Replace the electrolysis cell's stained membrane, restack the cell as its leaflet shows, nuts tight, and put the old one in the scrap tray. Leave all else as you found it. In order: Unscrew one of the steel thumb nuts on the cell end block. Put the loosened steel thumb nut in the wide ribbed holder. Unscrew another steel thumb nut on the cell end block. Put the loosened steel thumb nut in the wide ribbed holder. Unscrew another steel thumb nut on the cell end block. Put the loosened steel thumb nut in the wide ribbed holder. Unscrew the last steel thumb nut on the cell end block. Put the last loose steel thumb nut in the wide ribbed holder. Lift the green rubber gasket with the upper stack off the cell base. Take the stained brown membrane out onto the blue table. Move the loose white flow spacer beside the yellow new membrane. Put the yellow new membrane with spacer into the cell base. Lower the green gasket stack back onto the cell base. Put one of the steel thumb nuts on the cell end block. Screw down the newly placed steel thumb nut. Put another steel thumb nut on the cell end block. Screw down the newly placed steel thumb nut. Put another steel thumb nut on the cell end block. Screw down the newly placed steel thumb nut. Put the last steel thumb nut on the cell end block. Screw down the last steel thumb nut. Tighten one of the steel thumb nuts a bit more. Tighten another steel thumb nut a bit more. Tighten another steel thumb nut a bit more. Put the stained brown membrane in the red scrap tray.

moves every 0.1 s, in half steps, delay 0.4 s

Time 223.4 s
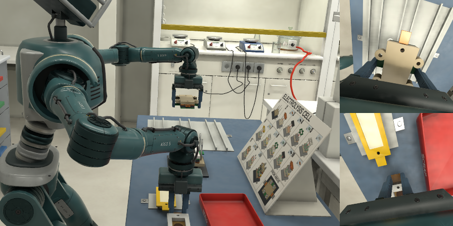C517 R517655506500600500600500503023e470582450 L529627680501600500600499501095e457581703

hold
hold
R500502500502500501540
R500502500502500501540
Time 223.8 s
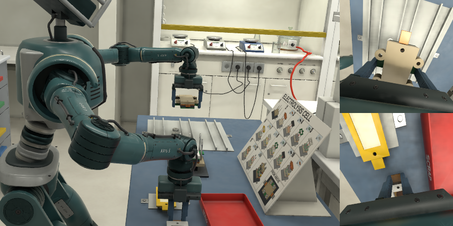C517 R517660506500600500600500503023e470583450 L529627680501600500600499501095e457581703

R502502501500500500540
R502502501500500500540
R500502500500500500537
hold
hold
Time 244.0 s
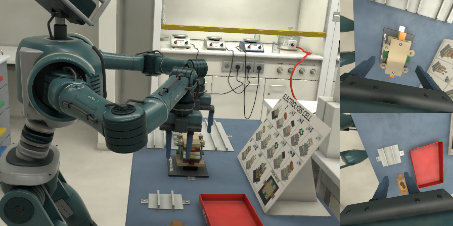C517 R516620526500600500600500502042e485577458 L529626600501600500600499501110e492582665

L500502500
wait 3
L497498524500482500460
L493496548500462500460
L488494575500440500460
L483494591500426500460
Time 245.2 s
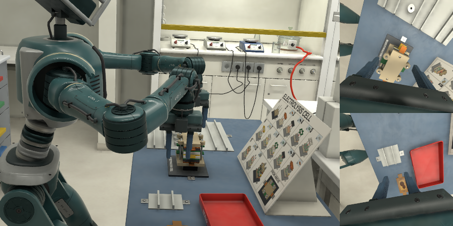C517 R516620526500600500600500502042e485577458 L527625611501600500595499533086e488582672

L480550589502414501500
L479562582503418499500
L484574566500430500500
L488578549500448500500
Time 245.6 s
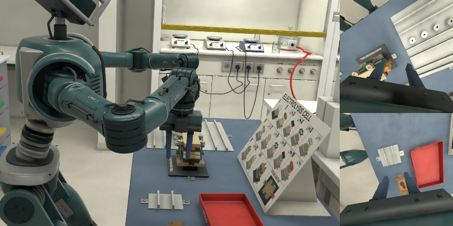C517 R516620526500600500600500502042e485577458 L523627632500600500558500582050e476583687

L492570528500470500500
L498554511
L499530502
L500510500
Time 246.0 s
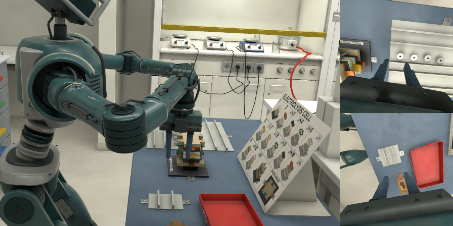C517 R516620526500600500600500502042e485577458 L520640648500600499507501600042e464588697

hold
hold
hold
hold
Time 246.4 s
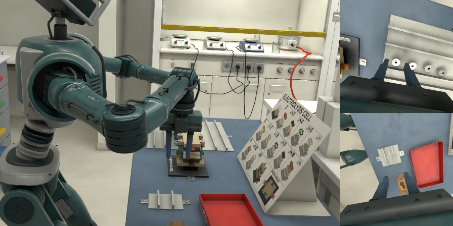C517 R516620526500600500600500502042e485577458 L519650650500600499498501600042e460592698

hold
L504516498
L507532497503500499500
L506538499
L503530499
L500518500
hold
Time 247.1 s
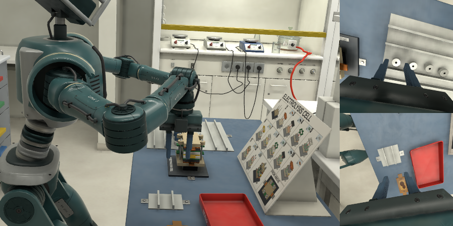C517 R516620526500600500600500502042e485577458 L520652650501600500498500600042e461593698

L500500500
hold
hold
L500500500500500500460
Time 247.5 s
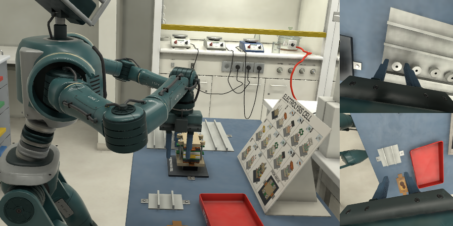C517 R516620526500600500600500502042e485577458 L520657650501600501498499600042e461595697

L500500500500500500460
L500500500500500500460
L500500500500500500467
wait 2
L500486500
L500462500500498500500
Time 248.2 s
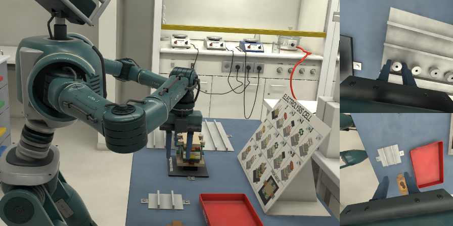C517 R516620526500600500600500502042e485577458 L520657650501600501498499600025e461595697

L505436492500484500500
L513418475500462500500
L523410456500434500500
R500500500 L531412439500410500500
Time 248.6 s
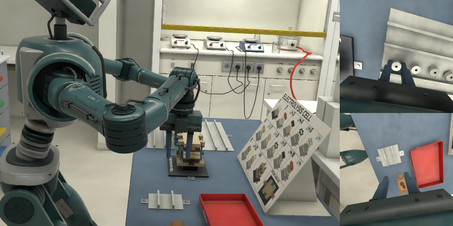C517 R516620526500600500600500502042e485577458 L520655650501600501498499600024e461595697

L535420430499394502500
L539430423499390502500e567476443
L539444416502388501500e564464439
L539460409502388501500e562464432
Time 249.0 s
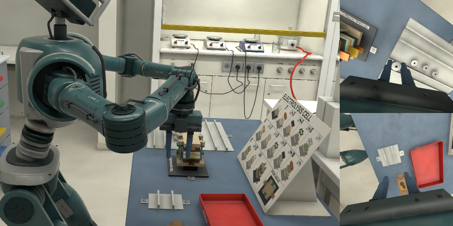C517 R516620526500600500600500502042e485577458 L523638644501600500465500594024e466591695

L540476402501388498500e558478423
L541490398501390498500
L535502411500406500500
L526516436500434500500
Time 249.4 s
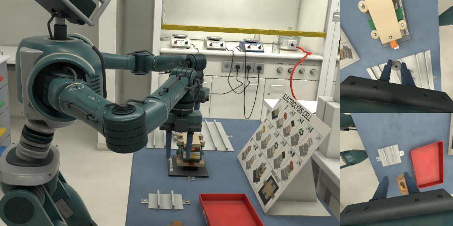C517 R516620526500600500600500502042e485577458 L531625627500600500409500541024e479585683

L514520466499462497500
L506512487499484497500
L501502498500496500500
L500500500
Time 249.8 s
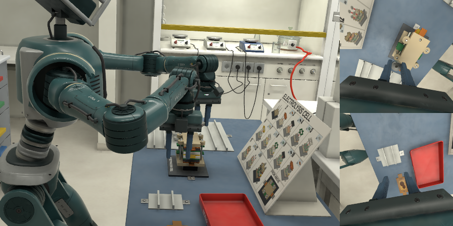C517 R516620526500600500600500502042e485577458 L539623608500600500404500471024e491582666

hold
hold
hold
hold
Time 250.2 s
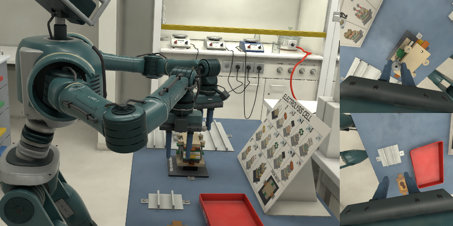C517 R516620526500600500600500502042e485577458 L540625605500600500408500460024e492584662

L495504508500498500500
L490508515
L489512517498498499500
L493512512
L497512508500498500500
L499512502
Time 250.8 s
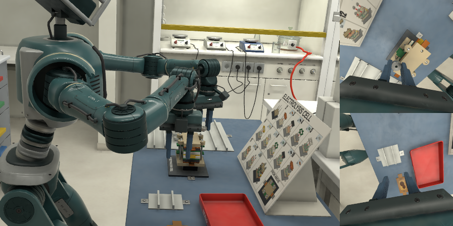C517 R516620526500600500600500502042e485577458 L539626606500600500409500460024e492584663

L500512500
L500512500500508500500
L500508500500548500500
L500504500500590500500
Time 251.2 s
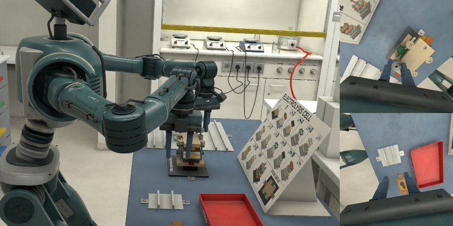C517 R516620526500600500600500502042e485577458 L538628608501600500409500459024e491586666

L500504500500612500500
L500504500500616500500
L502504501498618499500
L502504501498618499500
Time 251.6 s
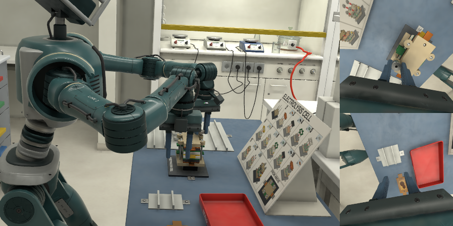C517 R516620526500600500600500502042e485577458 L538630608501600500402501479024e490586666

L502504501500618500500
L502504501500618500500
L503504499498620499500
L503504499498620499500
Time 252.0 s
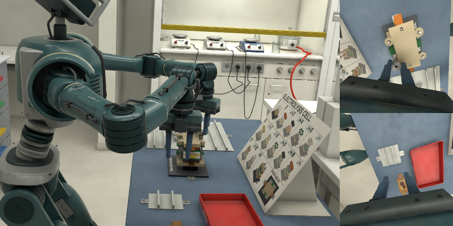C517 R516620526500600500600500502042e485577458 L538630608501600500418501558024e491584666

L503504499499618502500
L503504499499618502500
L503504499497618501500
L503504499498618499500
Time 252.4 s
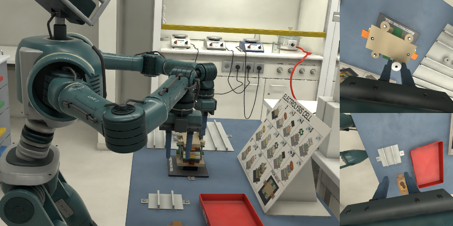C517 R516620526500600500600500502042e485577458 L538630608501600500489500599024e491583667

L503504499498618499500
L503504499497618501500
L503504499497618501500
L501504498497620501500
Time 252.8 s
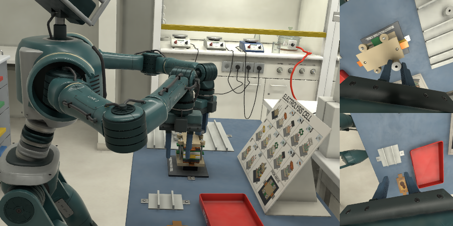C517 R516620526500600500600500502042e485577458 L538630608500600501566499575024e491581666

L501504498497620501500
L501504498499618502500
L501504498500618500500
L501504498500620500500
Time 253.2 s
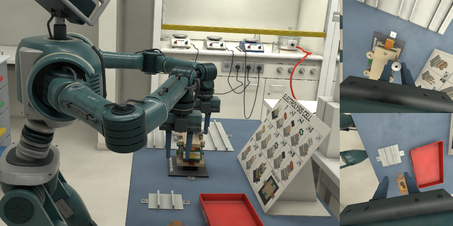C517 R516620526500600500600500502042e485577458 L538630608501600501600499501024e491580667

L501504498499620502500
L501504498499618502500
L501504498500618500500
L501504498500618500500
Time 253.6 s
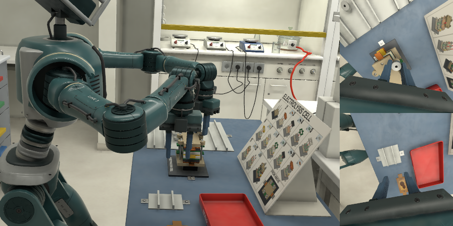C517 R516620526500600500600500502042e485577458 L538630608501600500567500426024e491579667

L501504498499618502500
L501502498500612500500
L501502498500572500500
L503502499500530500500
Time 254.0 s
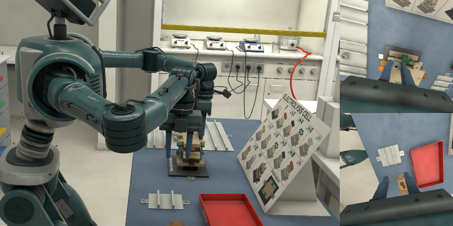C517 R516620526500600500600500502042e485577458 L538630608501600500490501401024e491579667

hold
hold
L502504501498500499515
L502504501498500499509
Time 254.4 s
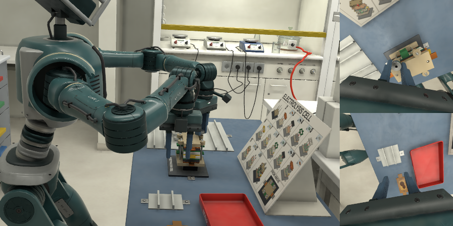C517 R516620526500600500600500502042e485577458 L538630608501600500433501425024e491578667

L500502500
hold
L498498499502492501500
L500498500502452501500
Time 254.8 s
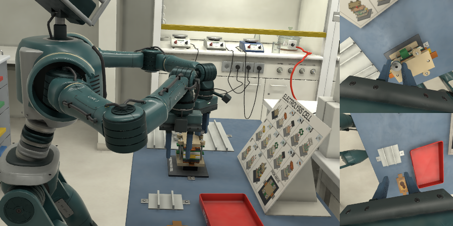C517 R516620526500600500600500502042e485577458 L538631608502600500432501426033e491578667

L500498500500410500500
L500500500500388500500
L500500500500384500500
L501500498500384500500
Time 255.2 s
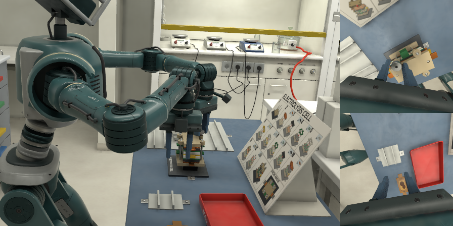C517 R516620526500600500600500502042e485577458 L538630608501600500436501423033e491578667

L500500500500384500500
L500500500500384500500
L500500500500382500500
L500500500500382500500
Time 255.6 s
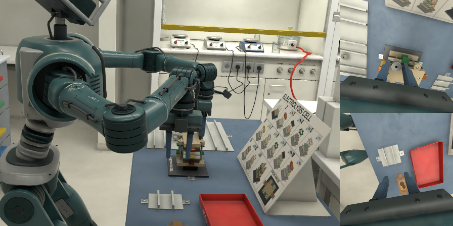C517 R516620526500600500600500502042e485577458 L538630608501600500510500401033e491579667

L500500500500382500500
L500500500500384500500
L500500500500384500500
L500500500502382501500
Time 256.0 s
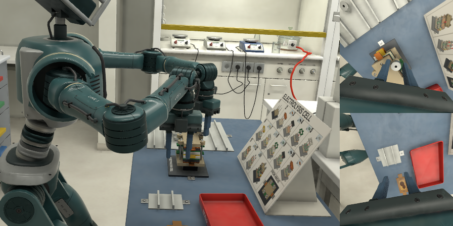C517 R516620526500600500600500502042e485577458 L538630608501600500581499441033e491580667

L500500500502382501500
L500500500500384500500
L500500500501384498500
L500500500501384498500
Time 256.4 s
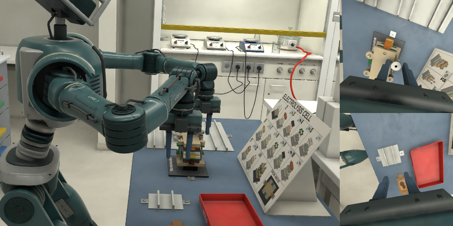C517 R516620526500600500600500502042e485577458 L538630608501600500598499521033e491581667

L498500499500384500500
L500502500500382500500
L500502500502382501500
L500500500502382501500
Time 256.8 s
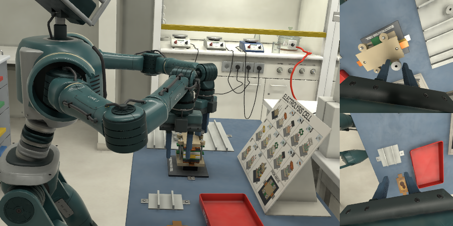C517 R516620526500600500600500502042e485577458 L538630608501600500550500587033e491582667

L500500500500384500500
L500500500500384500500
L500500500500384500500
L500500500500382500500
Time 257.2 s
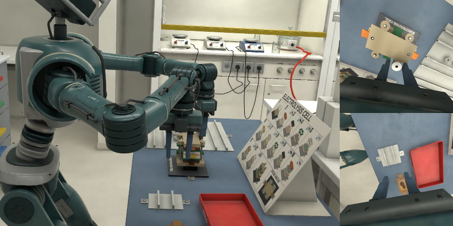C517 R516620526500600500600500502042e485577458 L538630608500600500469500595033e491583666

L500500500500382500500
L500500500502384501500
L500500500502392501500
L500500500500430500500
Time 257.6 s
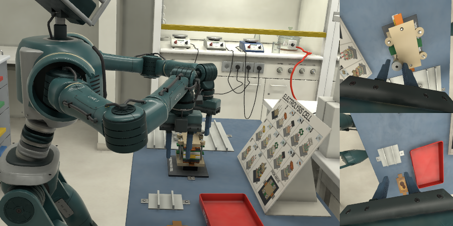C517 R516620526500600500600500502042e485577458 L538630608501600499409501540033e491584666

L500500500500472500500
hold
L500500500500500500500
hold
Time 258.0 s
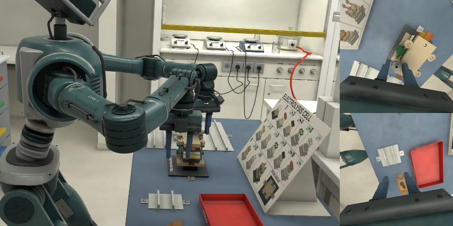C517 R516620526500600500600500502042e485577458 L538630608501600500407501464033e491586666

L500500500500500500467
hold
hold
hold
L500500500500508500500
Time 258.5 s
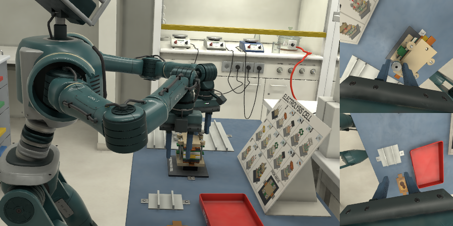C517 R516620526500600500600500502042e485577458 L538630608501600500409501459033e490586666

L500500500500546500500
L500500500500590500500
L500500500500612500500
L502500501498616499500
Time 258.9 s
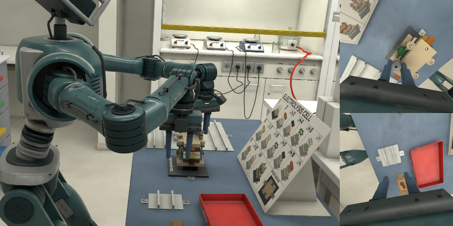C517 R516620526500600500600500502042e485577458 L538630608501600500409501459025e490586666

L502500501498616499500
L502500501500618500500
L502500501500618500500
L502500501500618500500
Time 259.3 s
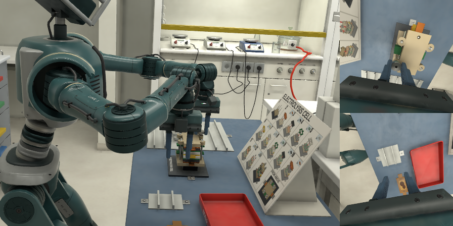C517 R516620526500600500600500502042e485577458 L538630608501600500401501510025e491585666

L503500499500616500500
L503500499498616499500
L503500499498616499500
L503500499498618499500
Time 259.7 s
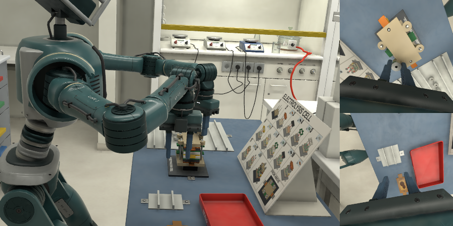C517 R516620526500600500600500502042e485577458 L538630608500600500441501581025e491584666

L503500499498618499500
L503500499498618499500
L503500499497616501500
L503500499497616501500
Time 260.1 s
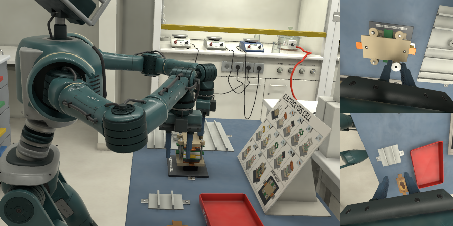C517 R516620526500600500600500502042e485577458 L538630608500600500521500598025e491582667

L503500499498618499500
L501500498498618499500
L501500498500616500500
L501500498500616500500
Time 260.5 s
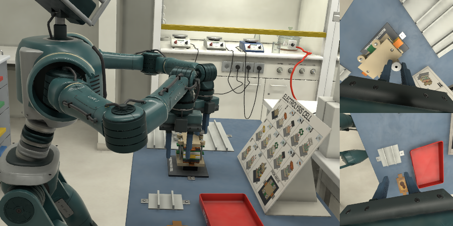C517 R516620526500600500600500502042e485577458 L538630608501600501587499550025e491581667

L501500498500618500500
L501500498500618500500
L501500498500618500500
L501500498499618502500
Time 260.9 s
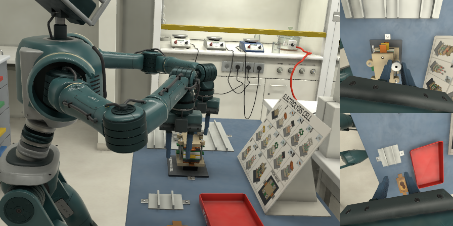C517 R516620526500600500600500502042e485577458 L538630608501600500595499469025e491580667

L501500498499618502500
L501500498500616500500
L500500500498616499500
L500500500498610499500
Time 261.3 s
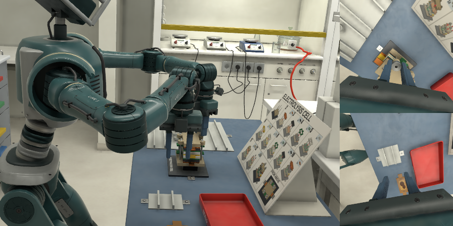C517 R516620526500600500600500502042e485577458 L538630608501600500540500408024e491579667

L500500500500572500500
L500500500500528500500
hold
hold
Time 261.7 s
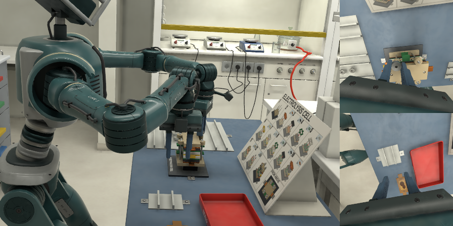C517 R516620526500600500600500502042e485577458 L538631608501600500459500409024e491578667

L500500500500500500515
L500500500500500500509
hold
hold
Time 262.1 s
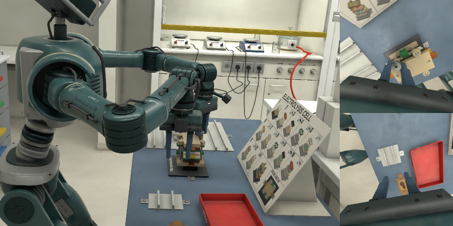C517 R516620526500600500600500502042e485577458 L538631608501600500432501426024e491578667

L500500500500474500500
L500500500500430500500
L500500500500396500500
L500500500500386500500
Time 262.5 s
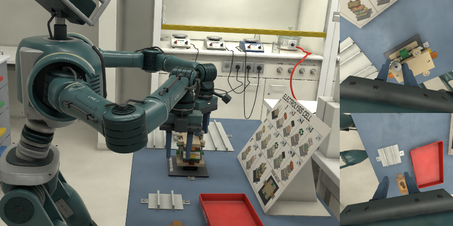C517 R516620526500600500600500502042e485577458 L538631608501600500432501426033e491578667

L500500500500384500500
L500500500500382500500
L500500500500382500500
L500500500500384500500
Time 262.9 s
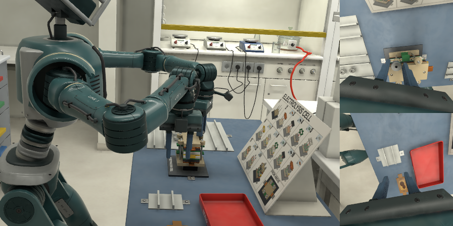C517 R516620526500600500600500502042e485577458 L538630608501600500479500402033e491579667

L500500500500384500500
L500500500500382500500
L500500500500382500500
L500500500500384500500
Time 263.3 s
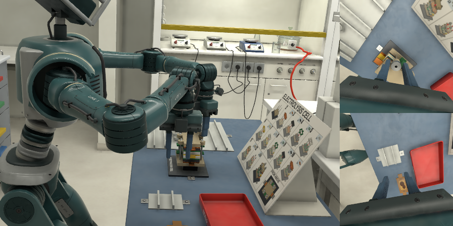C517 R516620526500600500600500502042e485577458 L538631608501600500558499419033e491579667

L500500500500384500500
L500500500500382500500
L500500500500382500500
L500500500502384501500
